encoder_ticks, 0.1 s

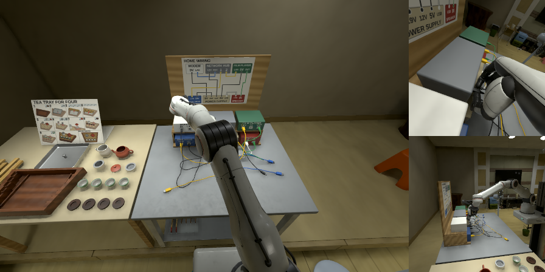R joints -21 54 58 -69 91 106, 804 113 131, 28 -2 -96, -6 -100 1, 3, tips 22 50 154, 26 84 157, 9 64 89, -14 61 79, -32 59 72. Torso joints 520. Base. Head -2 42. Camera 26 155 794, 74 -3 -67, -3 -100 0
1809,2658,2704,1267,3086,3254,3,22,50,154,26,84,157,9,64,89,-14,61,79,-32,59,72,520,0,0,2048,2026,2525

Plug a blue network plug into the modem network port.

1808,2651,2710,1267,3087,3254,3,22,50,154,26,84,157,9,64,89,-15,62,79,-31,59,72,520,0,0,2048,2025,2525
